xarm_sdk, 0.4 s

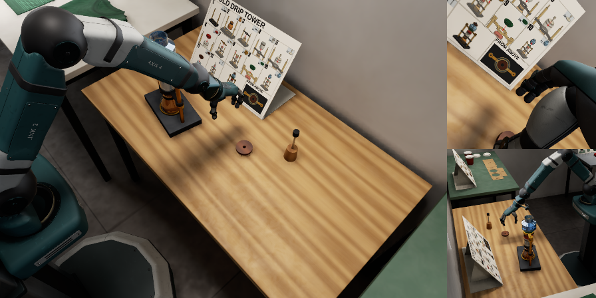R 650 -42 159, -1 0 -100, 100 -9 -1, 68, tips 15 5 125, 24 88 126, 6 89 126. Base. Camera 155 -549 966, 39 41 -82, 72 -69 0
arm.set_servo_cartesian([649.7, -42.2, 159.4, -179.5, 0.3, 84.8])
arm.set_gripper_position(606)
arm.move_thumb(15.3, 5.1, 124.7)
arm.move_index(24.1, 88.4, 125.6)
arm.move_middle(6.1, 88.6, 125.7)
base.move(0.0, 0.0, 0.0)

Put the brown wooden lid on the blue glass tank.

arm.set_servo_cartesian([662.5, -102.6, 86.0, -180.0, 0.2, 78.9])
arm.move_thumb(15.4, 5.2, 124.8)
arm.move_index(24.1, 88.4, 125.4)
arm.move_middle(6.1, 89.2, 125.6)
